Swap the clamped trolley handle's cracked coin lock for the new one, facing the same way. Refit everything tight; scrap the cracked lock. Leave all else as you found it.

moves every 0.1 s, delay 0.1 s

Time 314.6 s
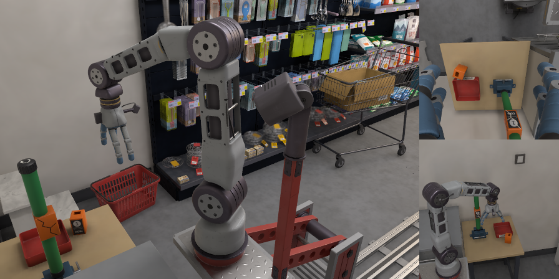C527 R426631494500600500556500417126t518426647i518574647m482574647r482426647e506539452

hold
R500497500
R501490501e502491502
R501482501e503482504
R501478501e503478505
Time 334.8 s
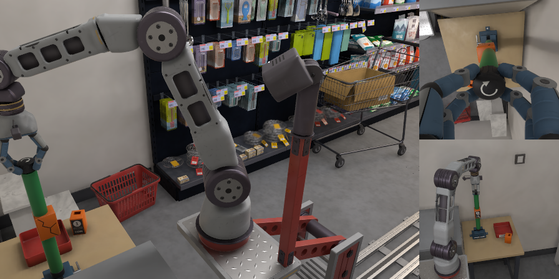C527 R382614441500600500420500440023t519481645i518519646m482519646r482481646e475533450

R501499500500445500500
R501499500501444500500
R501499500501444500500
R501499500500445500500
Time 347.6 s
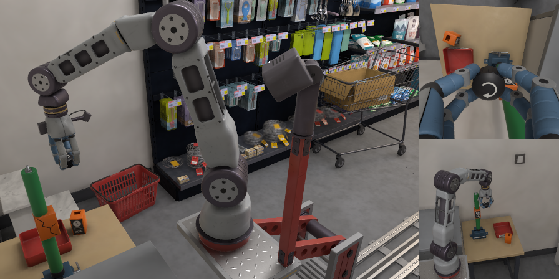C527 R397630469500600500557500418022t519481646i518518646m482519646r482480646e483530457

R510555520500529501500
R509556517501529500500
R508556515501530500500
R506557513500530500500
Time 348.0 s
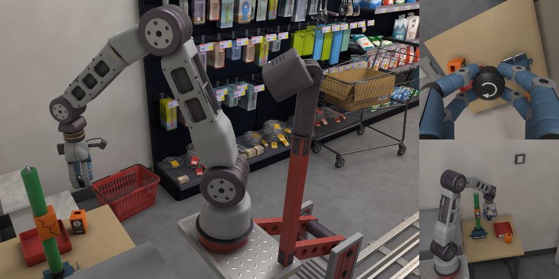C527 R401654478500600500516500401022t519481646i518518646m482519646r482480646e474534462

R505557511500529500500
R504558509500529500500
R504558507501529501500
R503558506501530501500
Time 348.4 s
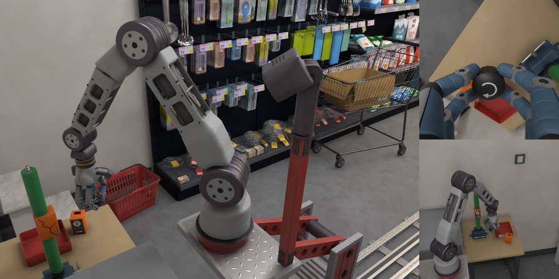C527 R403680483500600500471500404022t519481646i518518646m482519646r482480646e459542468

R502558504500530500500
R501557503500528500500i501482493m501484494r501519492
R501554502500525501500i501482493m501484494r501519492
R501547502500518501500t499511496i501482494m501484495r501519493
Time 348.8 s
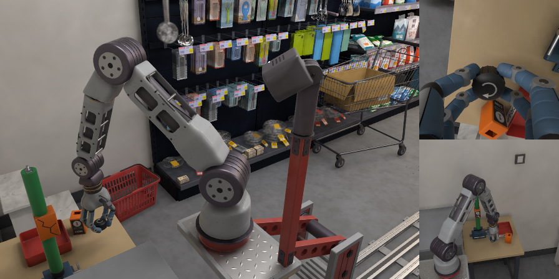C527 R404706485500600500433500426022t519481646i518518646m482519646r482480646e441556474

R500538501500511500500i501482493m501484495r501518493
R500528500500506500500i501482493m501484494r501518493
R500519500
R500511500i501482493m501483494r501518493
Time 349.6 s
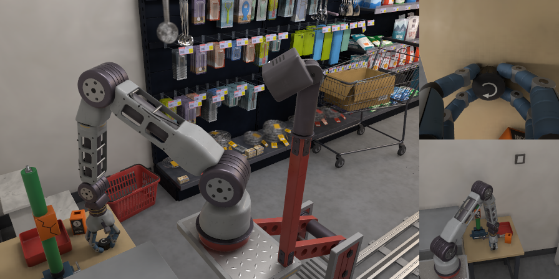C527 R405727486500600500419500441022t519481646i518518646m482520646r482480646e429572479

Ri501483493m501484494r501518493
Rt500508497i501487495m501488496r501514495
R500501500t500503499i500495499m500496499r500505499
R500502500t500499500i500500501m500501500r500499500
Ri500501500
Rm500501500
Rt500499500i500502500m500501500r500499500
R500501500t500497500i500504500m500503500r500497500
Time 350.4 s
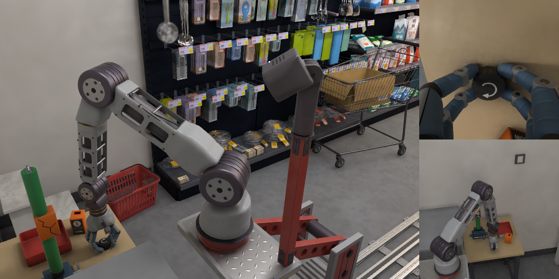C527 R405727486500600500419500441025t519479646i518520646m482521646r482478646e429572479

R500493500t500492500i500510500m500508500r500492500
R500484500t499496501i500506501m500505501r500496501
R500471500500502500500t500496500i500506500m500505500r500496500
R500461499500505500500t500495500i500506500m500505500r500495500
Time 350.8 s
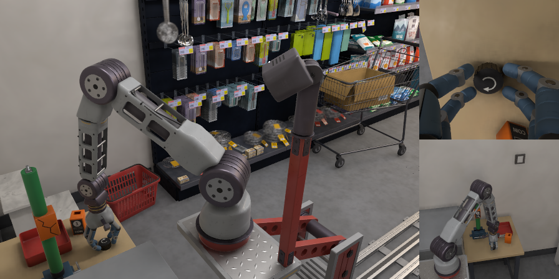C527 R405722486500600500419500441038t518473646i518527646m482527646r482473646e431570478

R501451497500512500500t500492500i500508500m500508500r500492500
R502445496500520500500
R502441494500526500500
R502440491500529500500
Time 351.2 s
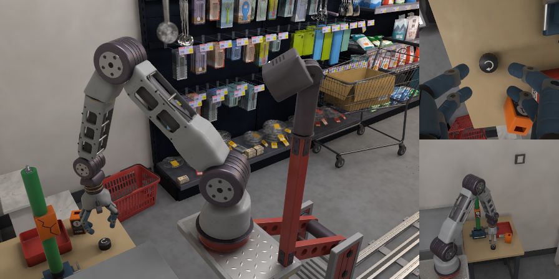C527 R405700485499600500408499461053t518465646i518534646m482534646r482466646e444554473

R503440488500530499500
R503441487500530499500
R502442484500530500500
R502443481499530500500
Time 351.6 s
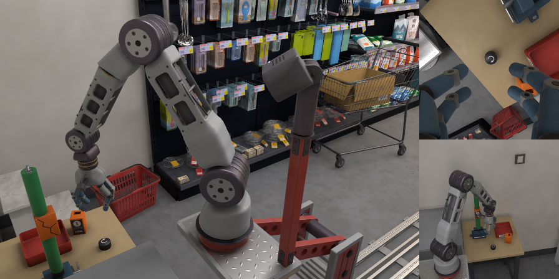C527 R406673479500600501400500505054t518465646i518535646m482535646r482465646e463539465

R501444478499530500500
R499445475500530500500
R497447471500530500500
R494451469500530500500
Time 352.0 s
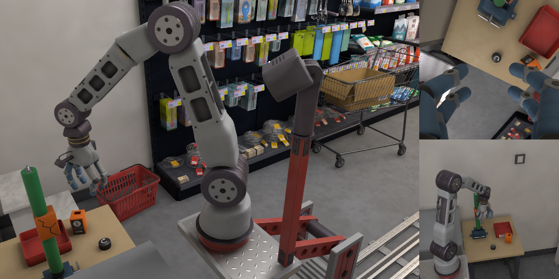C527 R406648469499600501413499549054t518465646i518535646m482535646r482465646e482531458

R489458468499528500500
R483467468499525500500
R478479470499519499500
R474488473500511499500
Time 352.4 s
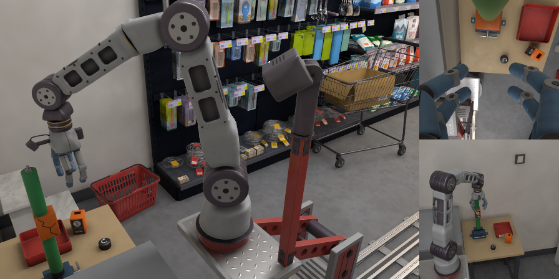C527 R401631455499600500438499579054t518465646i518535646m482535646r482465646e488529454

R471495477500505500500
R471499480t500502500i500499500m500499500r500501500
R476501485t500505500i500495500m500495500r500505500
R484501490t500508500i500492500m500492500r500508500
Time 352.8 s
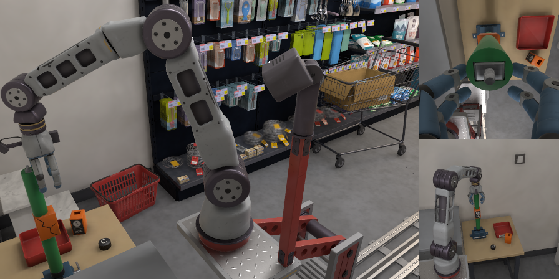C527 R389629445500600501444500583053t518466647i518535646m482535646r482465646e478532451

R492500496t500510500i500489500m500489500r500511500
R498500499t500511500i500488500m500488500r500512500
Rt500511500i500488500m500488500r500512500
Rt500506498i500491497m500493498r500507498
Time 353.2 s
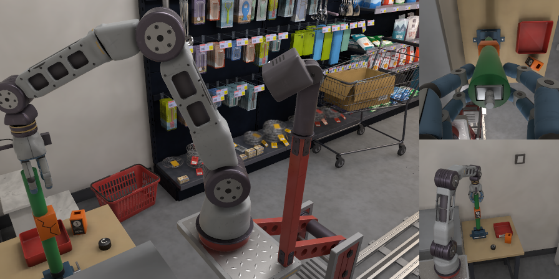C527 R386629443500600500444500583034t518475647i518526647m482523646r482477646e475533450

Rt500518492i500472488m500478490r500522490
Rt500530484i500456475m500465479r500535479
R500499500t500534482i500454472m500466478r500534478
R500491500t500536481i500451471m500474483r500526483
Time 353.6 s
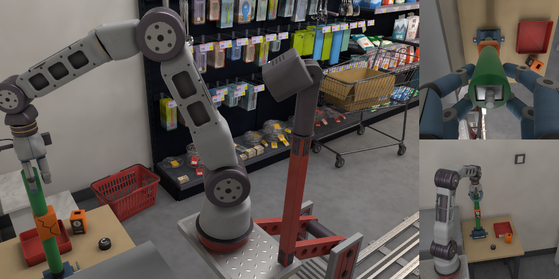C527 R386629443500600500444500583031t518477646i518524646m482505639r482495639e475533450

R500481500t500535482m500474484r500526484
R500469500
R500458500
R500447500
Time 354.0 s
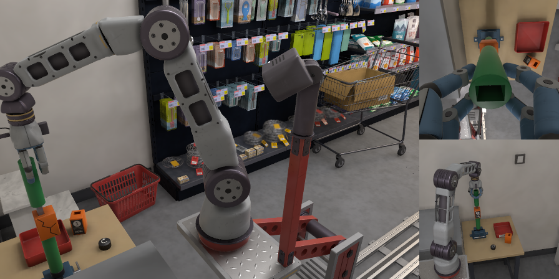C527 R386619443500600500444500583031t518478646i518524646m482505640r482495640e477532450

R500443500
R500447500
R501454500
R502465501
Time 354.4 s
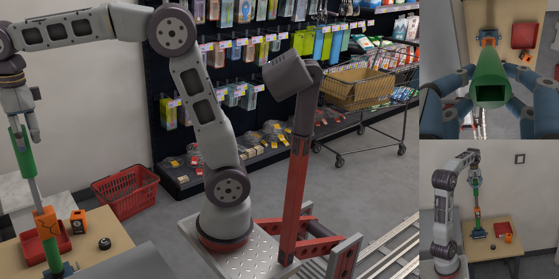C527 R386596443500600500444500583031t518478646i518524646m482505640r482495640e481531450

R504476502500501500500
R510488506500503500500
R517499510500505500500
R523513514500507500500
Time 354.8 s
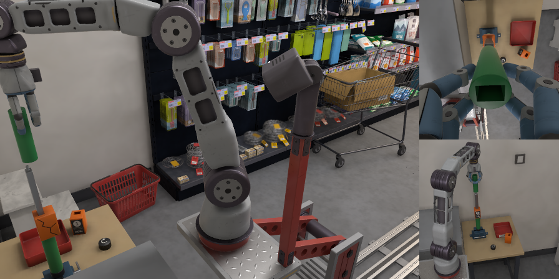C527 R389587445500600500447500585031t518478646i518524646m482505640r482495640e483530451

R526527515500508500500
R528540515500508500500
R526550515500508500500
R523556513500508500500
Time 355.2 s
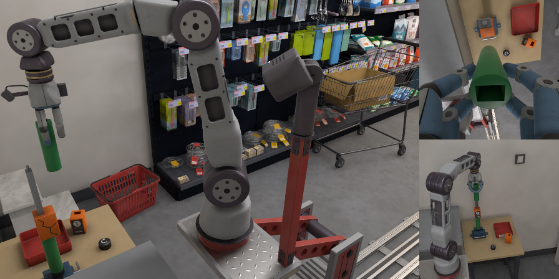C527 R401601452499600500457500590031t518478646i518524646m482505640r482495640e494528453

R519558511500508500500
R516559509500508500500
R513561508500508500500
R511562507500508500500
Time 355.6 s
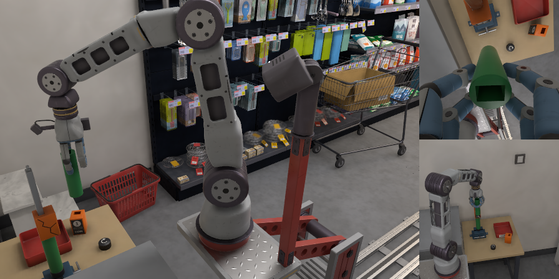C527 R409627456500600500469500595031t518478646i518524646m482505640r482495640e497527453

R510561506500508500500
R508561504500508500500
R507562504500507501500
R505563503500507501500
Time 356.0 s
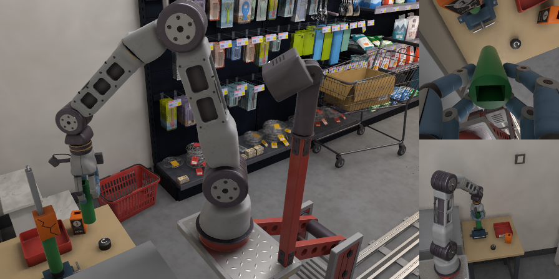C527 R413654459500600500480500598031t518478646i518524646m482505640r482495640e487529454

R504562502500508500500
R503562502500508500500
R502560502500508501500
R502555501500506501500
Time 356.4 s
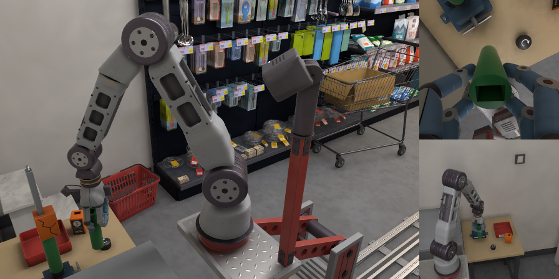C527 R414682460500600500492500600031t518478646i518524646m482505640r482495640e466537456

R501549500500504500500
R501539500501503500500
R500530500
R500518500
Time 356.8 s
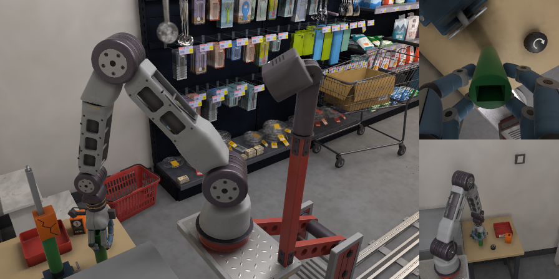C527 R415702460500600501498499600031t518478646i518524646m482505640r482495640e447549458

R499510500
R500504500
hold
hold
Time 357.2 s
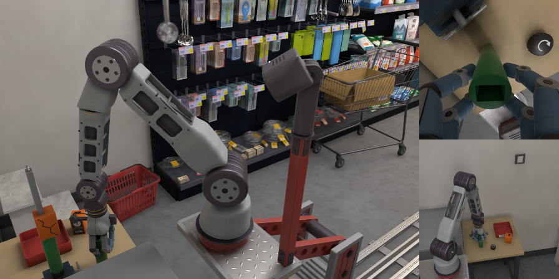C527 R415706460499600501498499600031t518478646i518524646m482505640r482495640e443552458

hold
R500502500t500519493i500472489m500486492r500514492
Rt500500499i500499500m500499500r500501500
Rt500499500i500500501m500501500r500499500
Ri500501500
Rt500500501
R500501500t500499500m500500499r500500499
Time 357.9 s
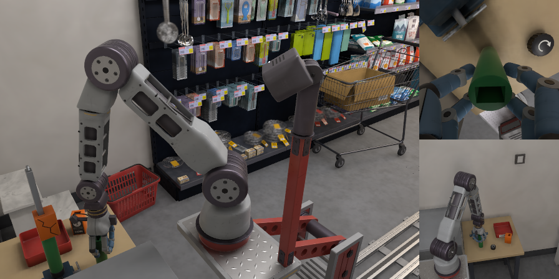C527 R415706460499600501498499600036t518475646i518527647m482507641r482493641e442553458

Rt500496500i500503500m500504501r500496501
R500499500t500491500i500508500m500516504r500484504
R500492500t500488500i500511500m500523505r500477505
R500483500t500488500i500511500m500524504r500476504
